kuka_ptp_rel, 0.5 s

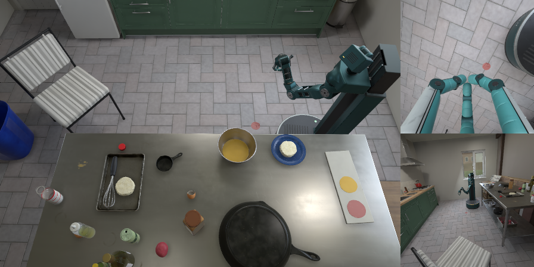R joints 46 33 112 -34 -101 -156, 350 -399 651, -1 -19 -98, 1 98 -19, 6, tips 0 -11 153, 10 6 153, -10 6 153. Torso joints 303. Base. Camera 727 1158 2306, 9 -47 -88, -99 -14 -2

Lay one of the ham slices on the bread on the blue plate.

PTP_REL {A1 0.01, A2 0.66, A3 0.21, A4 -0.10, A5 -0.71, A6 -0.50}
GRIP(5.9)
SET_torso({t1 -39.5})
